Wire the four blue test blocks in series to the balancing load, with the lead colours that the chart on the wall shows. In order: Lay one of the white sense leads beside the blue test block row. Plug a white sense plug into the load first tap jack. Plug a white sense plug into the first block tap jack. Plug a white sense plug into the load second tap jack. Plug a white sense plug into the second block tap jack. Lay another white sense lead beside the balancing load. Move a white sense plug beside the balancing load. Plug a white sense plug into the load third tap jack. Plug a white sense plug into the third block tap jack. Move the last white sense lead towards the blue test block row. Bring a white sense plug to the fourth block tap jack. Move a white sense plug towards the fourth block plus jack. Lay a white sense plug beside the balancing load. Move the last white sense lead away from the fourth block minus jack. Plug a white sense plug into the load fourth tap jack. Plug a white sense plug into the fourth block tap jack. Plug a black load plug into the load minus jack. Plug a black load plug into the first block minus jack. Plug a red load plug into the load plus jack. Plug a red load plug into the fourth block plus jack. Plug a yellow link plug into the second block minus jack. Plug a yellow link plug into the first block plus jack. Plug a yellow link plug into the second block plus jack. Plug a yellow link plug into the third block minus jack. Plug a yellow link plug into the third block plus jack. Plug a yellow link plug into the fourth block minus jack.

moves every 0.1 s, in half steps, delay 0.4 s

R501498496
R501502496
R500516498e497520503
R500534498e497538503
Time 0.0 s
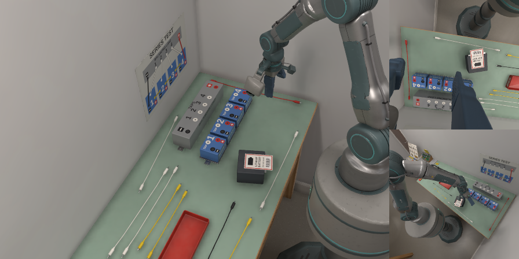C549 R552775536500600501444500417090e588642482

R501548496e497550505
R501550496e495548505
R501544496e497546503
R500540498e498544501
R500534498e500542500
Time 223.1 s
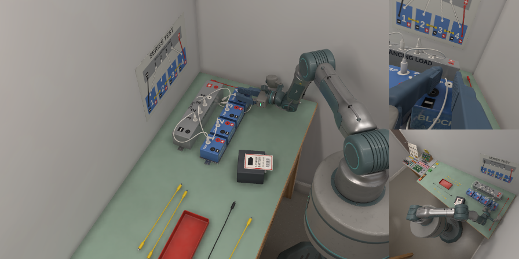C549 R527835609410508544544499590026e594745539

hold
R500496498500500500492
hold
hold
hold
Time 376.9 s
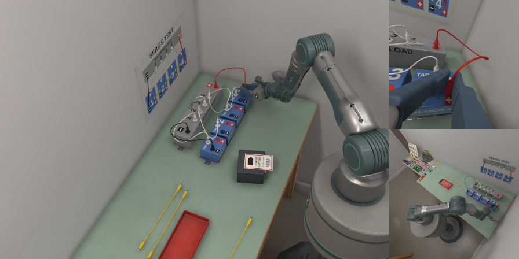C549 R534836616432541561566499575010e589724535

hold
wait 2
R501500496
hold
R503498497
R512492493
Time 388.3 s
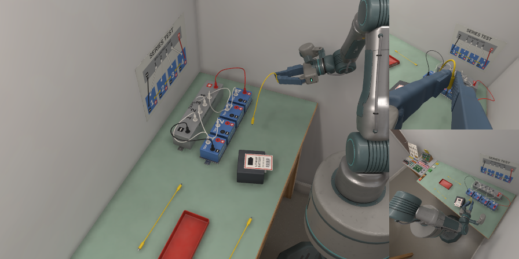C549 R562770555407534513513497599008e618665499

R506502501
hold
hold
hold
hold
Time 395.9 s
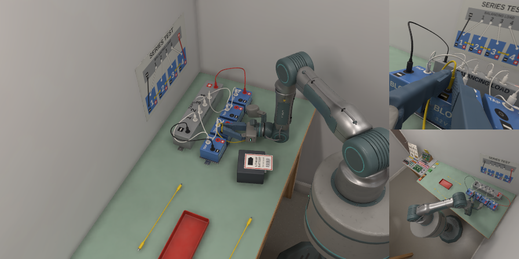C549 R505835552401499517517499599007e573742532

hold
R499496498499500496500
R492496500497500477500
R485494503492500455500
R487494501491500442500
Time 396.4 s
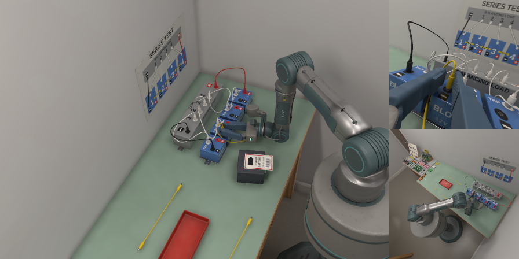C549 R505835552401500517517499599018e573741532

R496498499491500444500
R501498496494500464500
R501498496497500485482
hold
hold
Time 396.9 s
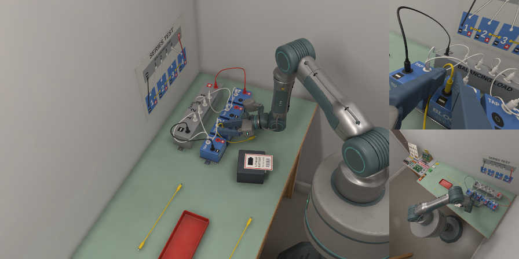C549 R502834553406531516517499599018e571724528

hold
hold
hold
R501504496
R501512496
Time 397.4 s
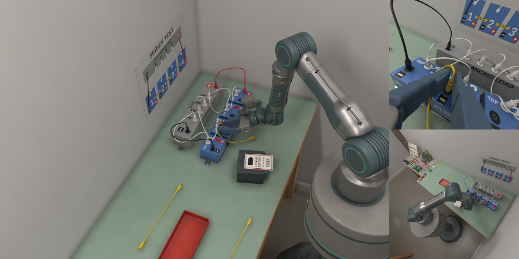C549 R502835552410542516517499599010e570715525

R501516496
R501518496
R501520496
R501518496
R501516496
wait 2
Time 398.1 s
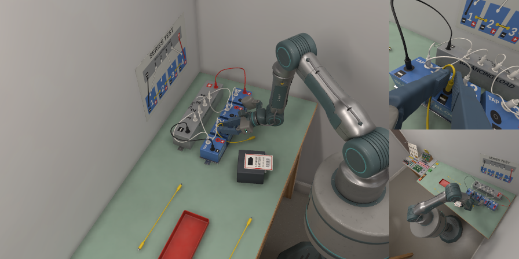C549 R502836552410541516517499599010e569717525

hold
R501510496
R501504496
R501500496
R501494496
R500494498500500498500
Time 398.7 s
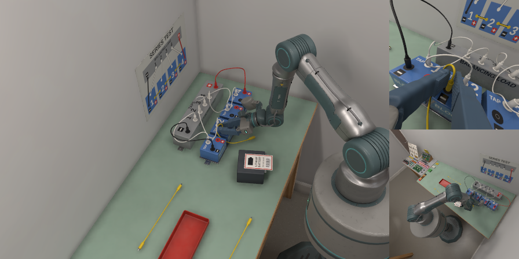C549 R502836552410541516517499599010e569718526

hold
hold
hold
hold
R502492499
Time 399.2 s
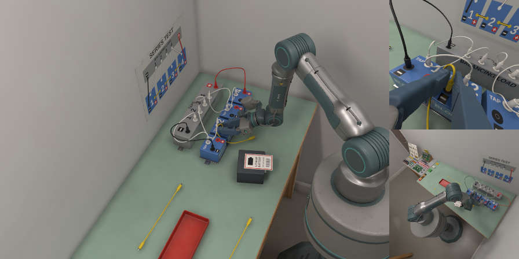C549 R502836552411542516517499599010e569717525

R502490499
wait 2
R502492499500500500512
R502494499
hold
R505498497500500500500
R513496497
R525488498
R540476495
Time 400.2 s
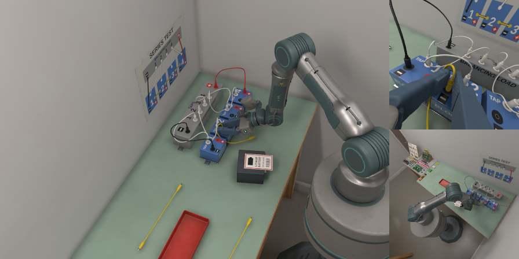C549 R502836553410542516517499599015e569716525

R550472489
R556468489499500498500
R560468492494502490504
R561478496489500471500
R561490496483500449500
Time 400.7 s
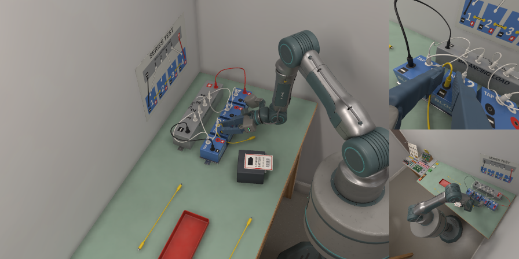C549 R507833553411542516517499599022e573714526

R560500500485504435500
R559506504491508426500
R562508509500514424500
R563508513510518424500
R562508515520520427500
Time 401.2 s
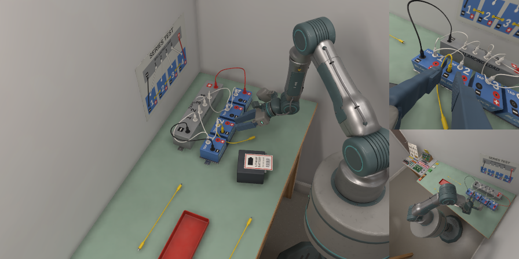C549 R522828551420559513518503598026e582698522

R558508516525518430500
R554510513525516440500
R551514510522514450500
R543520510514512466500
R533526510507508481500
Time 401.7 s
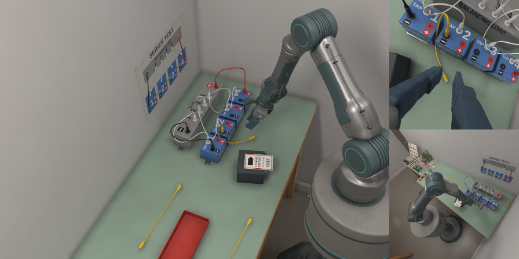C549 R538830554472594522529486595026e575683507

R519518507
R508508500
hold
R501498496
hold
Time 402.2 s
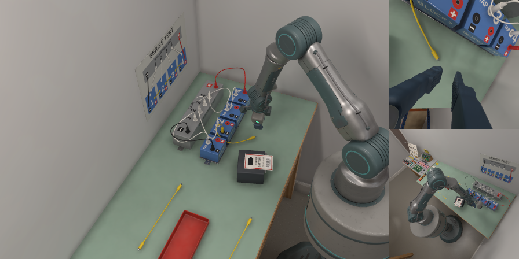C549 R549835558510593536530462588026e565688505

hold
R501500496
hold
R501500496
hold
hold
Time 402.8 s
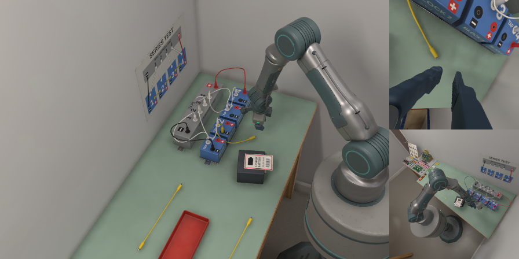C549 R550836559511592536530462588026e565689506

R500498498
R496490491500496500500
R489478477500490498500
R483474469503478497500
R479486468505466497500
R480500473505458497500
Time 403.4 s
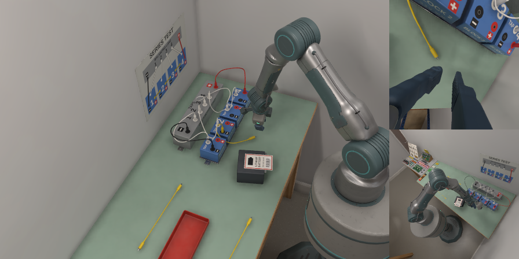C549 R550836558511592536529462588026e565689506

R479508476502454499500
R480514479500454500500
R480518479498456500500
R481520483498456501500
R482524488497458503500
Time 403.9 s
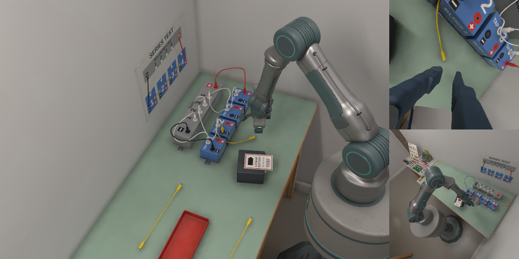C549 R545834552504591541504459591026e563686501

R485530492495466503500
R484538498496474501500
R485542503498482501500
R488540507
R494528507
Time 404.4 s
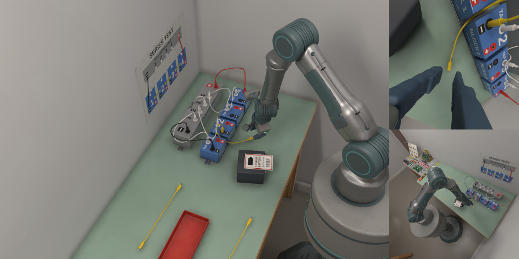C549 R540840548488592538470460587026e563688504

R497512503
R500500498500500500500
hold
hold
R497510503500500500492
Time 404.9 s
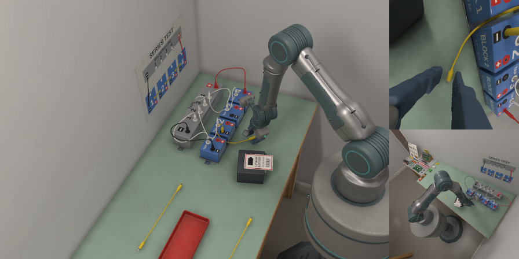C549 R537849550484592535461462584026e561697510

R496522507
R496526507
R497522505502500500494
R497522503
R498524501500500500500
R500516500
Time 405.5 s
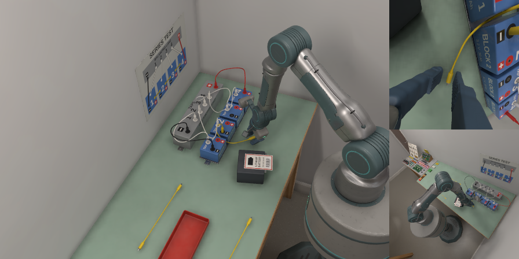C549 R537852551484593534461462584019e560700511

R500510502500500500496
hold
hold
hold
R497478503502500500497
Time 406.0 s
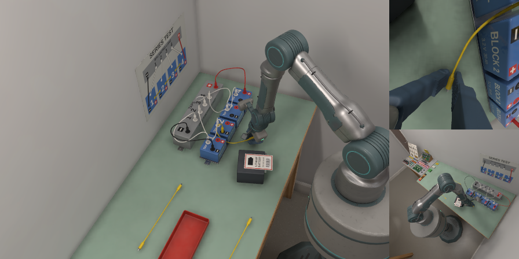C549 R536857552484593534461462584012e559705513

R496448507498502501500
R494424509485508505500
R496422509466516504500
R493432513453518505500
R489446514446516512500
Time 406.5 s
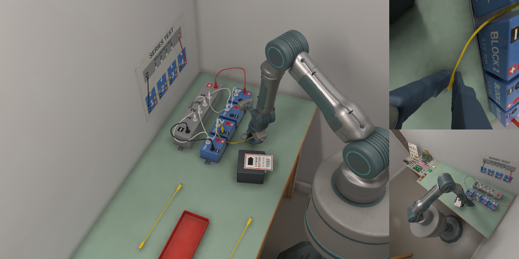C549 R536856552484592535461462584007e559704512

R485458513446512526500
R482462514451510540500
R478464515458510556500
R475466519465512570500
R474468523474516576500
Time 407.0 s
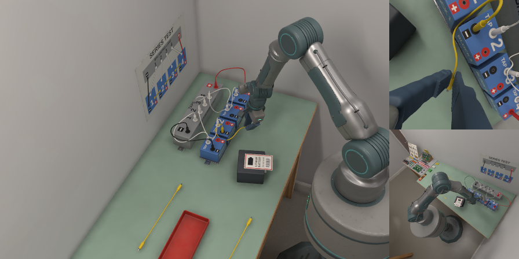C549 R534839555482598508473487595007e570693512

R475470527481520578500
R477472527490526578500
R479474530498532578500
R480476532505538575500
R481480537510542568500
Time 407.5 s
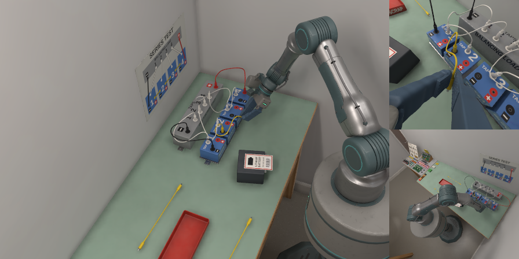C549 R528831560438575479481511598007e585702526

R481494539514540555500
R474508539517532541500
R474524531512518526500
R477534517505508512500
R486528505
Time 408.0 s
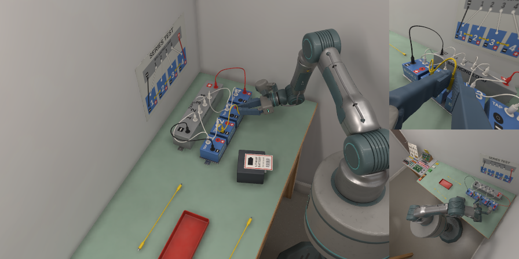C549 R522824569402521501502505600007e593722536

R495514497
hold
hold
R501504496
R499510496
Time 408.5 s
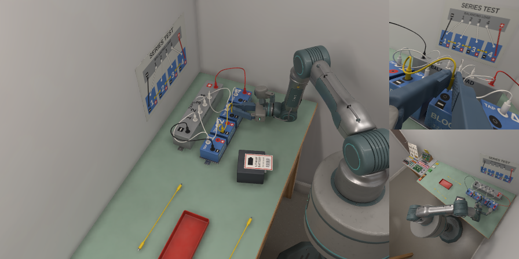C549 R517830576401500517517499599007e588740538

R499516496
R501514496
R501508496
hold
hold
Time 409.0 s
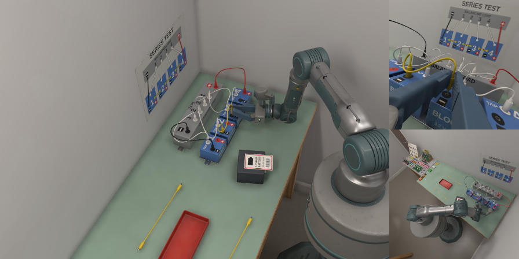C549 R517832576401500517517499599007e588742538

R501502496
R501506496
hold
hold
R501500496
R501496496500500500511
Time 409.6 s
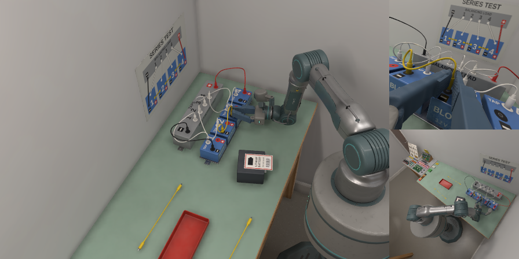C549 R516834576401500517517499599007e588744538

hold
hold
hold
R499496498499500496500
R494496501497500477500
R489496502494500457500
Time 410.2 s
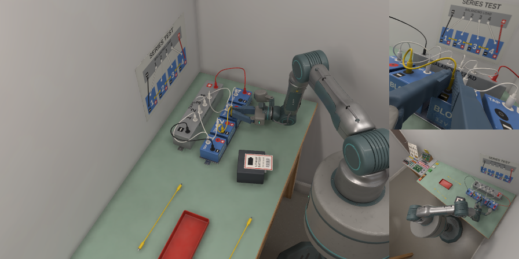C549 R516835576401500517517499599013e588745538

R490496500490500446500
R492500498489500444500
R496500499491498442500
R500500498492498447500
R503500497494500464500
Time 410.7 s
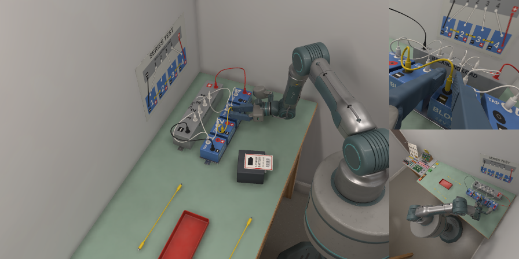C549 R515834577403519517517499598018e587735537

R501498494497500485482
hold
hold
hold
hold
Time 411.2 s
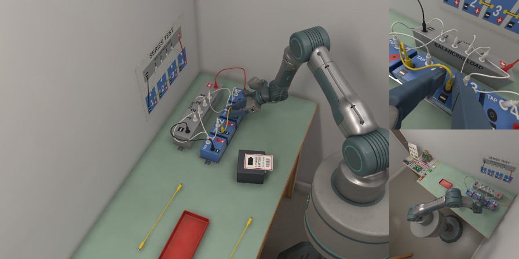C549 R514835577419557514517499599018e581713529

hold
R498470491
R494444482
R482426457500496500500
R469428433500492500500
R456444409500488500500
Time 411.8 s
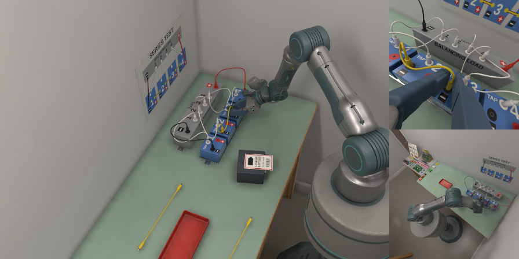C549 R514835577419557514517499599010e581713529

R451464396500488500500
R448490391500488500500
R451510396498488500500
R462534417498490500500
R477550443500492500500
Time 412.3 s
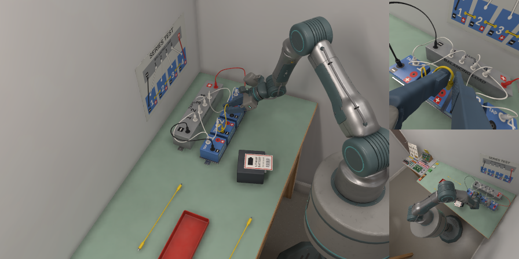C549 R508820564419557511512499599010e578698520

R489552471
R495542486500498500500
R499522494
R501506496
hold
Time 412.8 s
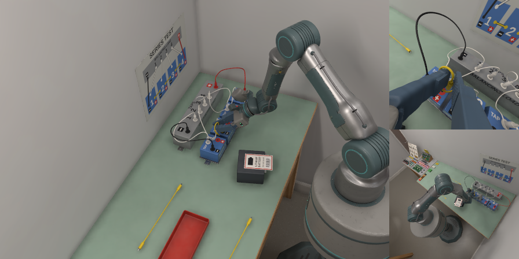C549 R497825542419558504504499600010e567698514

hold
R501504496
R501510496
R501516496
R501514496
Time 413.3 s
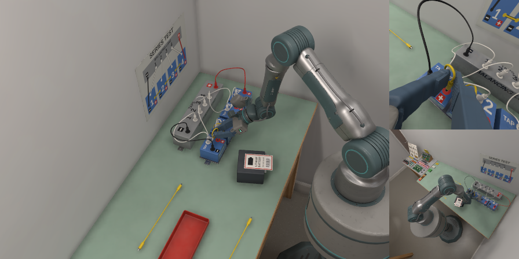C549 R497831540419558503503499600010e564703516

R500508498
hold
hold
hold
R499508496
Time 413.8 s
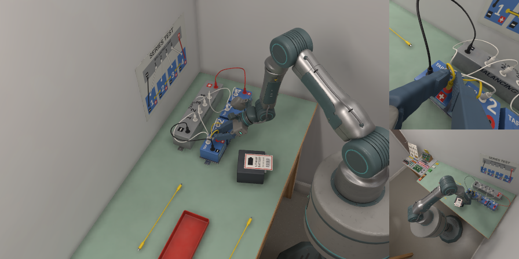C549 R497835540419558503503499600010e564706517

R499514496
R499516496
R499516496
R499514496
R501516496
hold
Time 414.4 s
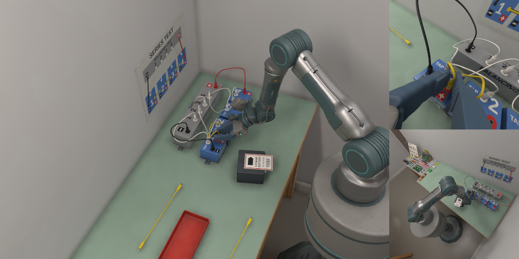C549 R497836540419558503503499600010e563707517

hold
hold
R501510496
R501504496
R501500496
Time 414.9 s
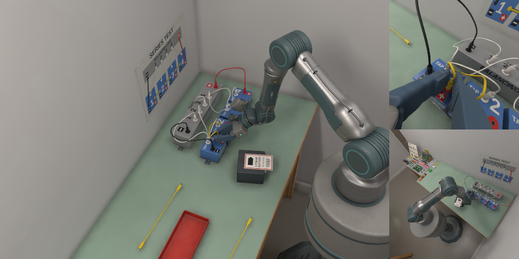C549 R496837540418557503503499600010e563709518

R501496496
R501494496
hold
hold
R503496497500500500512
hold
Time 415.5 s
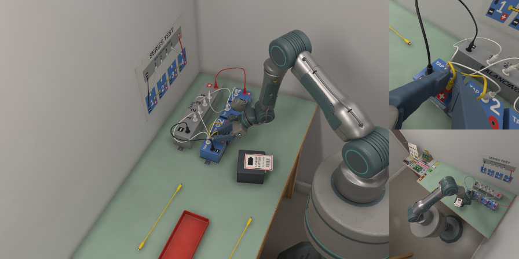C549 R496837540419558503503499600010e563708517

hold
R502496499
R510490500
R522480501
R535468500
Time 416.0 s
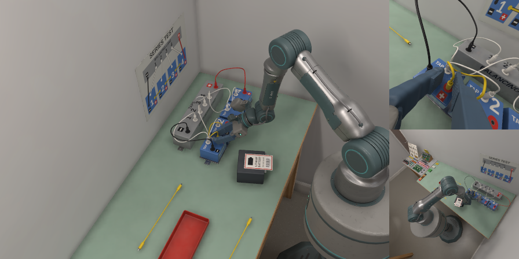C549 R497837540419558503503499600022e563708517

R543462494
R538462472
R527468445499494498504
R510476408499482496500
R500484381501468494500
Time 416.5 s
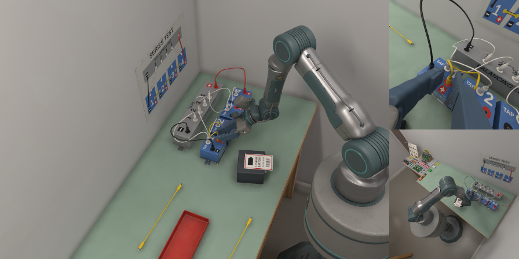C549 R502832540419558503503499600022e566704518

R492492362509450496500
R488498361516434500500
R488502370522424503500
R489502380525422506500
R490502387526422510500
